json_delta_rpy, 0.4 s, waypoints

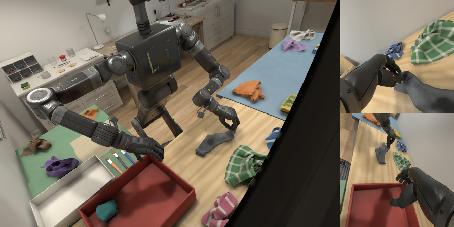R 354 -360 992, 3 4 -100, 53 85 5, 59, tips 15 10 124, 21 84 125, 4 84 125, -13 85 122, -27 87 110. L 453 63 872, 22 10 -97, -89 -39 -25, 0, tips 15 -44 122, 21 -57 125, 4 -55 124, -13 -51 122, -27 -53 109. Base. Camera 843 -561 1619, -63 44 -64, 68 72 -17

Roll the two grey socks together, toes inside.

{"right": {"position": {"x": 0.0, "y": -0.2, "z": 0.1}, "thumb": {"thumb_x": 0.1, "thumb_y": -0.3, "thumb_z": 0.0}, "index": {"index_x": 0.0, "index_y": 0.2, "index_z": 0.0}, "middle": {"middle_x": 0.0, "middle_y": 0.2, "middle_z": 0.0}, "ring": {"ring_x": 0.0, "ring_y": 0.2, "ring_z": 0.0}, "little": {"little_x": 0.1, "little_y": 0.0, "little_z": 0.0}}, "left": {"position": {"x": -44.2, "y": -15.8, "z": 15.9}, "rotation": {"roll": -1.2, "pitch": 3.1, "yaw": -15.1}, "thumb": {"thumb_x": 1.5, "thumb_y": -7.1, "thumb_z": -2.6}, "index": {"index_x": -0.6, "index_y": 7.9, "index_z": -2.9}, "middle": {"middle_x": 0.2, "middle_y": 1.0, "middle_z": -0.3}, "ring": {"ring_x": 0.0, "ring_y": -0.5, "ring_z": 0.0}, "little": {"little_x": 0.1, "little_y": -0.5, "little_z": 0.0}}, "base": {"forward": -0.1, "left": 0.0, "turn_left": 0.0}}
